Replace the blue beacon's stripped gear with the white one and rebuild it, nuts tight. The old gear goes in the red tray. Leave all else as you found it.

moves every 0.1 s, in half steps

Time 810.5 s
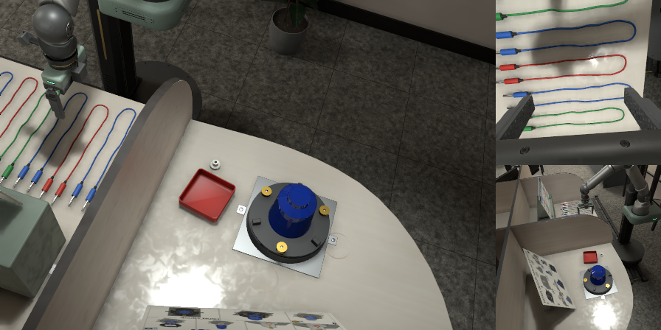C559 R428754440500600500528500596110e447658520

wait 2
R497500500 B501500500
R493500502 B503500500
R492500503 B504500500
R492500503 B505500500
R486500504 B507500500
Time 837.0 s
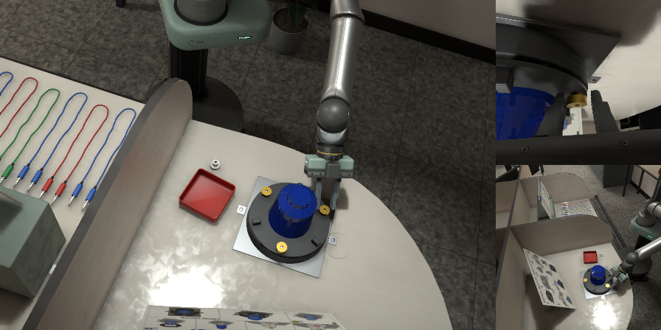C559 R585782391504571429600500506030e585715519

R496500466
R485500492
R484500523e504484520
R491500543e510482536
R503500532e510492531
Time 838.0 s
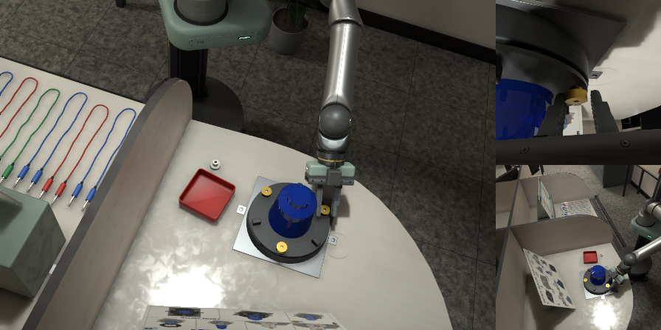C559 R585782387504571430600500505029e584716515

hold
R497500500
hold
hold
R494500500
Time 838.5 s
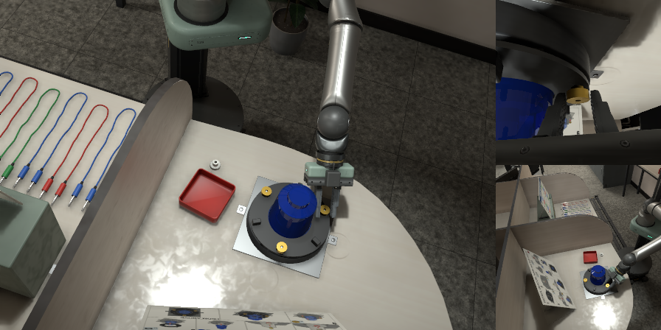C559 R585782387504571430600500506029e584716515

R489500503
R490500523e505488521
R494500543e512486538
R502500534
R515500508
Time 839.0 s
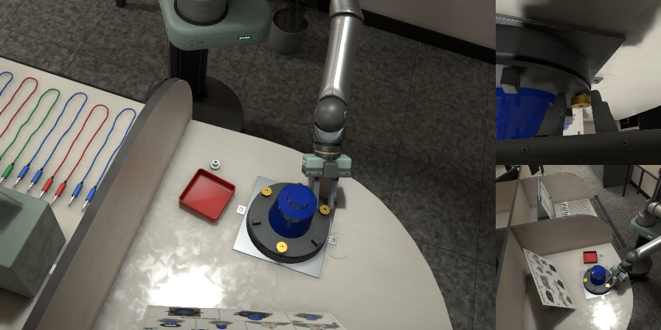C559 R584782393505571429600500506029e585713520

R516500477
R506500457
R496500466
R485500492
R484500523e504484517
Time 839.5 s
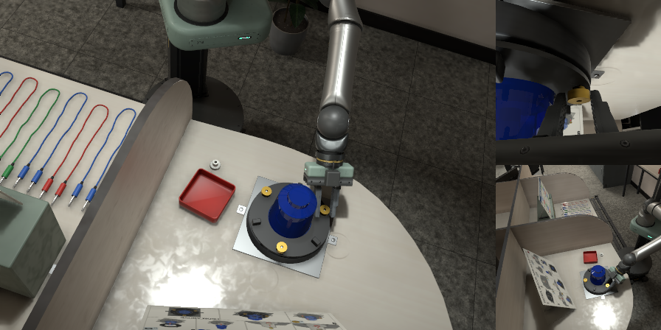C559 R584782387504571430600500506030e584715515

R492500541e510482536
R503500532e508490529
R516500509e506506511
R517500478e498516485
R508500456e491524465
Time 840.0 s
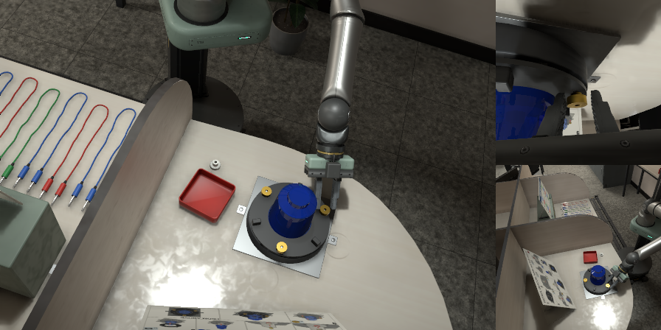C559 R585782391504571429600500506030e585714519

R501504466
R494500492
R495498512
R495496520
R499496516
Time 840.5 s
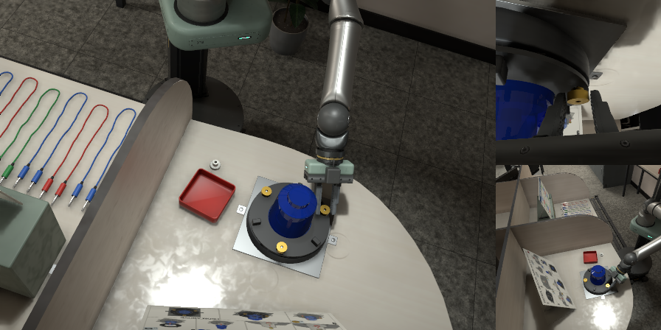C559 R585782389504571430600500506029e584714517

hold
hold
hold
R499500501500500500471
hold
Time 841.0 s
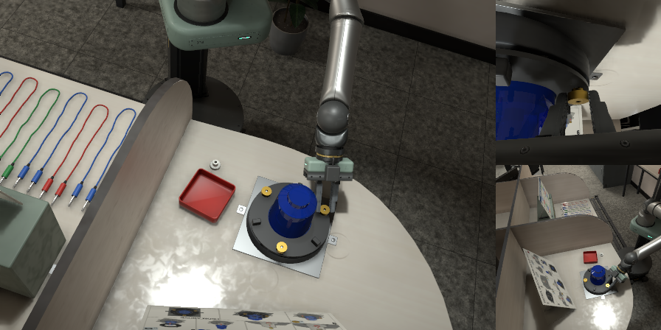C559 R585781390504571430600500506025e584714518

R500500500
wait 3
R500500500500498500500
R500498500500484500500
R500498500500472500500
R500494500500480500500
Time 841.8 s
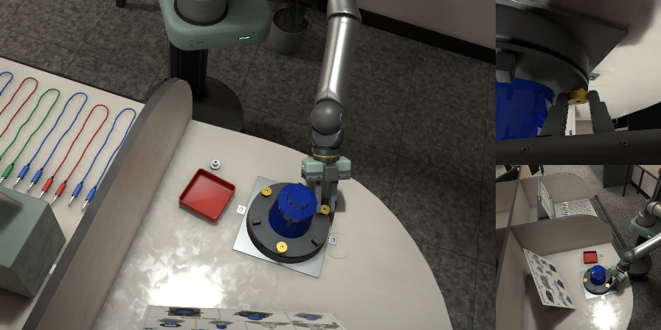C559 R585781390512571430598500517025e582708515

R500494500
hold
hold
R500498500
hold
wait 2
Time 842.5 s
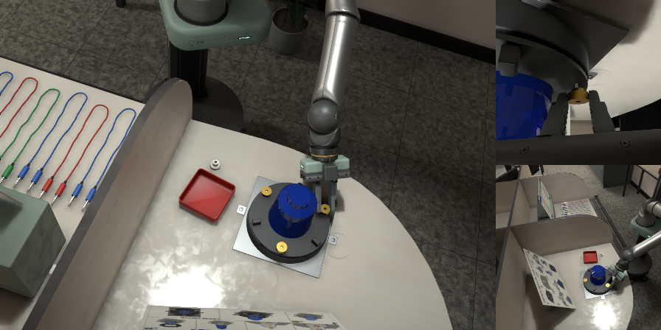C559 R585780390514571431598500520025e581707515

R500484500
R499470504500502500500
R500472521500506500500
R502484540500508500500e513488542
R501504558500508500500e518494554
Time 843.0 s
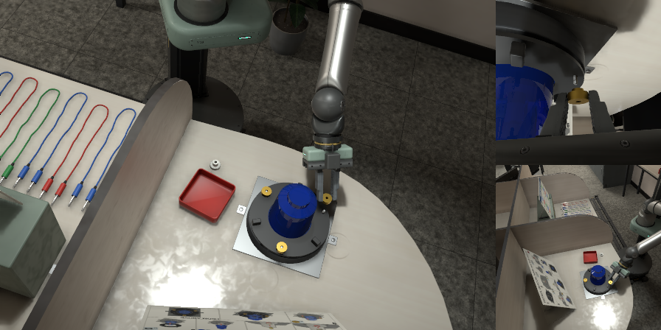C559 R585775396511571430599500516025e582703521

R502526572500510500500e520498564
R504548576500510500500e521510563
R502560569500510500500
R500558548500508500500
R499548528501506501500
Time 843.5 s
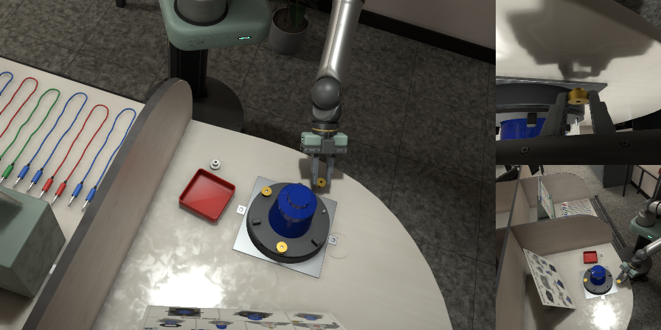C559 R585789413506571429600500507025e588707535

R499536513
R500522503500502500500
R500512500
hold
hold
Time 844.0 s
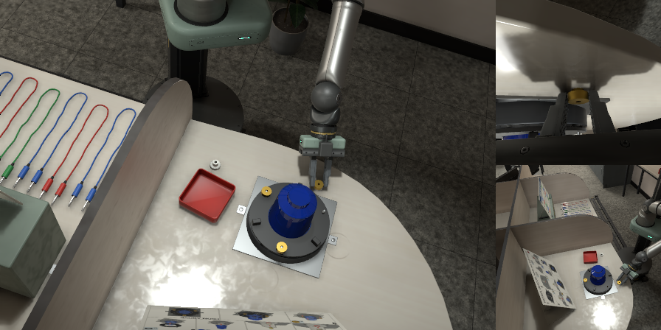C559 R585793414504571429600500506025e589710536

R500500500500500500510
R500500500500500500509
hold
hold
R500496500
R499474499504496501500
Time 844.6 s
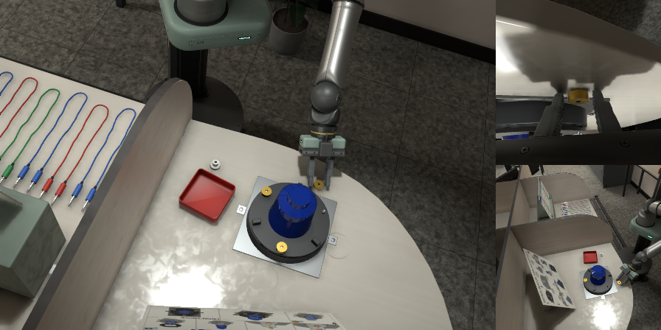C559 R585793414504571429600500506034e589710536

R493448499510490501500e481448488
R478436494516484501500e472438477
R464438489520478502500e464436462
R444448479520478505500
R429462474517478505500
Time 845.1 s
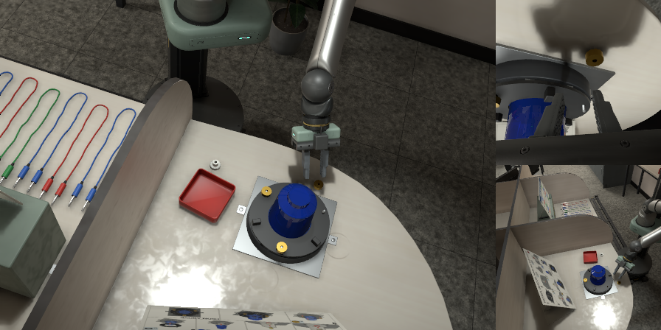C559 R577777411513580442598500522034e581694528

R424478471514478502500
R421488468511478502500e457480431
R421496468510476504500e460492431
R422502470507474504500e457494431
R435504473501472501500e457494440
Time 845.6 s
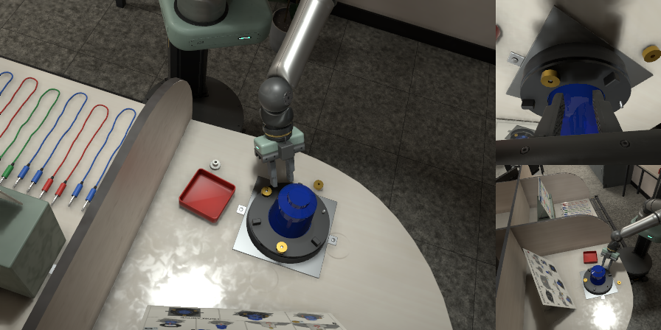C559 R555774403522587455590500544034e568688509

R455506481500472500500
R476504491500484500500
hold
hold
R501500499500500500500
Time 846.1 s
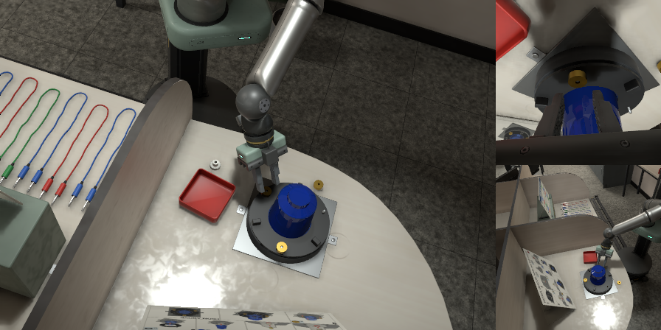C559 R549775401528586458583500555034e563688502

R500504500500500500495
R500520500
R500534500
R500534500
R501526499
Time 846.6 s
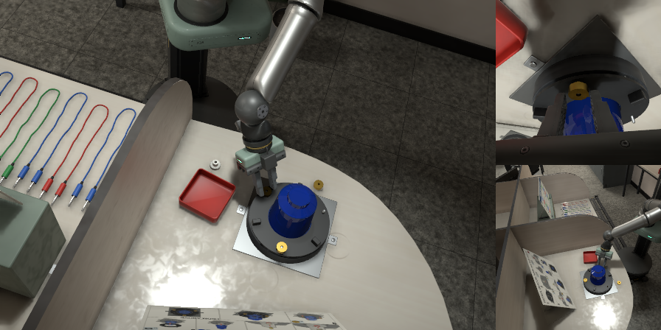C559 R549781400528586458583500555029e563690500

R504516487
R502504480
R487500502e500502497
R474500528500500500500e502488510
R485498532
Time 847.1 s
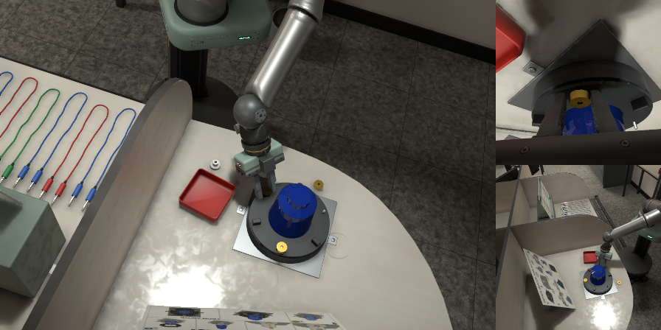C559 R548783401528587458583500556029e563691499

R506498517
R525500490
R528502466
R515502468
R492500485
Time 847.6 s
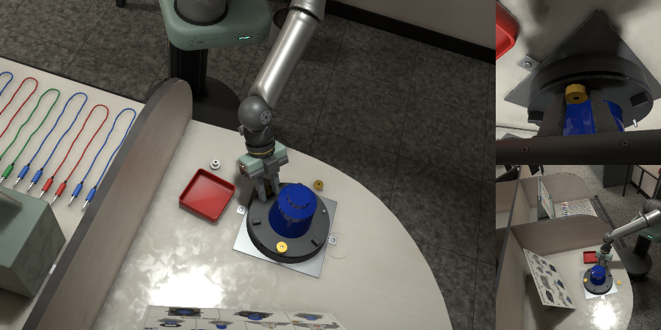C559 R551783398527587458583500555029e564692499

R476500511e496496499
R470500533e501486514
R485500532
R506498517
R526500489
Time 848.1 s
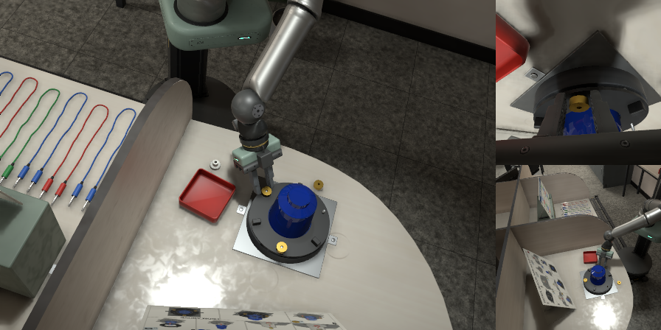C559 R548783403528586458583500555029e564690501

R528500466
R515502468
R492500485
R475500513
R470500533e501484514
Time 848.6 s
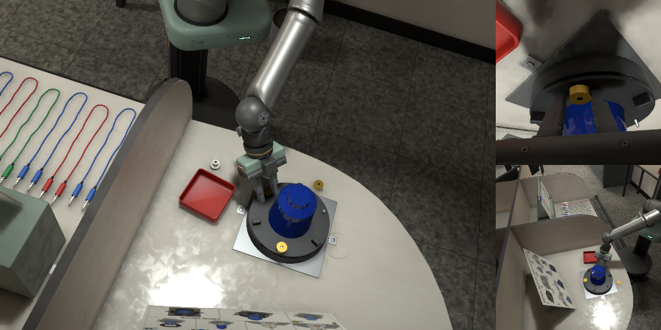C559 R549783399528587459583500555030e563691498

R486498530
R506498517
R524500489
R528502466
R515502468
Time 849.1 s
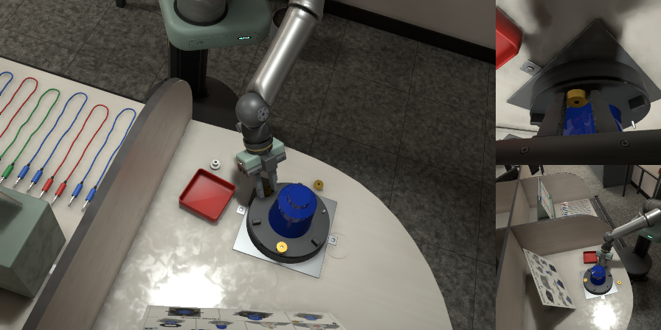C559 R550783400527587458584500555029e564691500

R492500485
R476500511e497496500
R470500533e502486513
R485500532
R505500515
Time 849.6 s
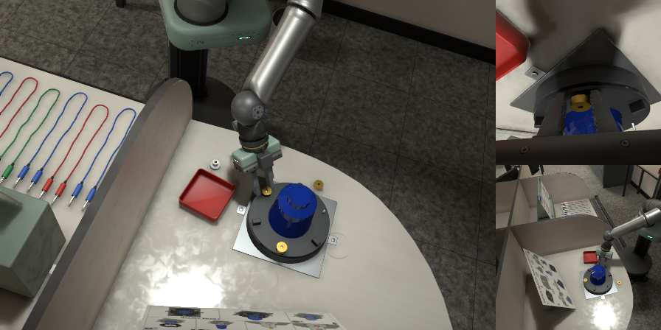C559 R547783403528586458583499555029e563690500

R524500489
R528500466
R515500468
R492500485
R474500511
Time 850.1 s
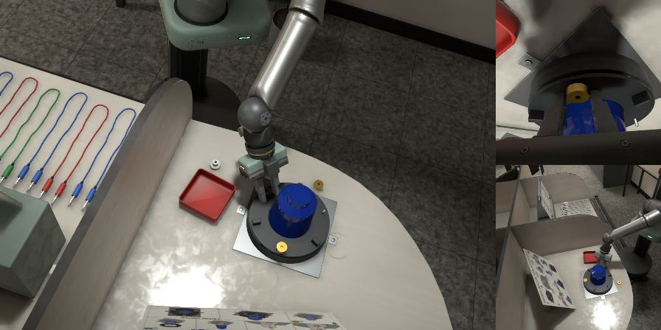C559 R550783398528587458583500555030e563692498

R472500534e501484514
R485500532
R508500515
R524500489
R530500467
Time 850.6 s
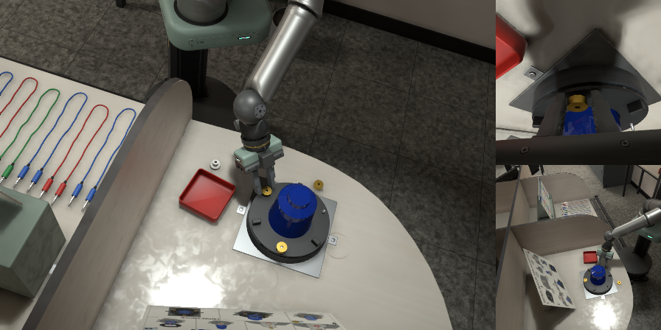C559 R549783402527586458584500555030e564690500

R515500468
R494500483
R476500511
R472500534e501484514
R485500532
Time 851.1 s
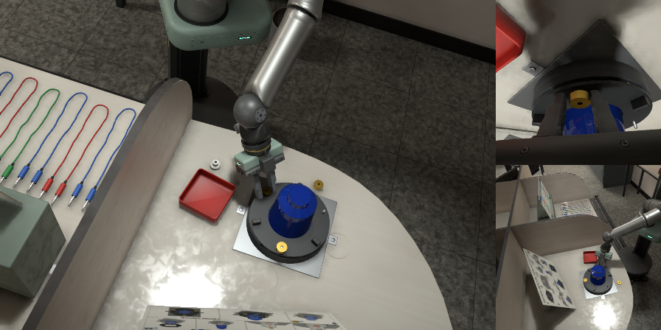C559 R549783400528587459583499555030e563690499

R506500517
R524500489
R528500466
R517502467
R494502483
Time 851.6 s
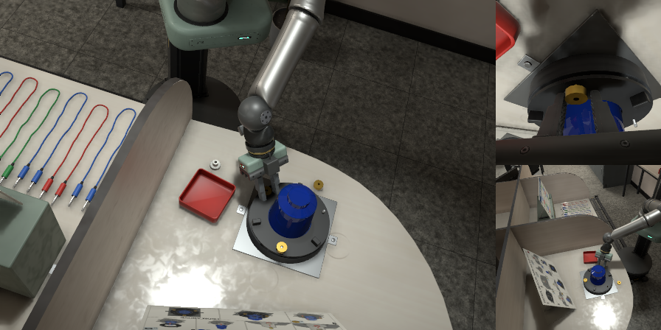C559 R551783398527587458583500555029e563692499

R475500513e497494500
R472498534e501484514
R485498532
R506500517
R525500490
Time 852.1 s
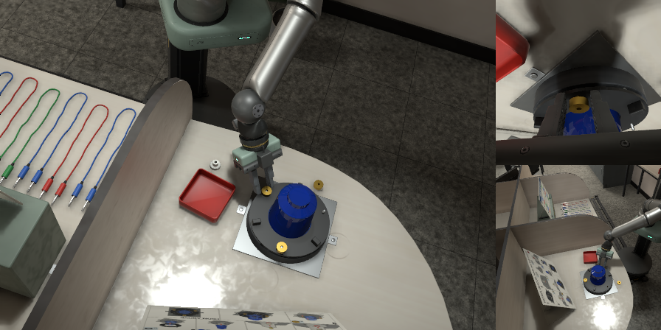C559 R548783403528586458583500555029e564689501

R528500466
R517502467
R494502483
R476500511e496496499
R472498534e501484514
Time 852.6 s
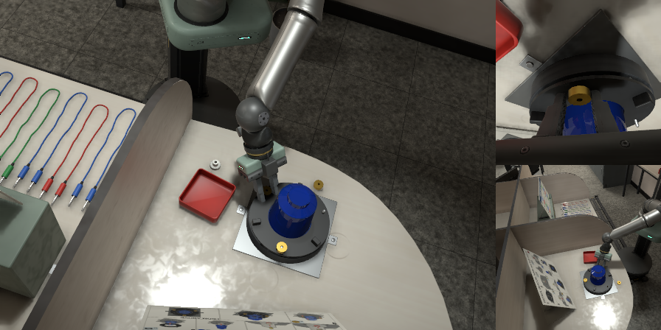C559 R549783399528587459583500555029e563692499

R485498532
R505500515
R524500489
R530500467
R521500471
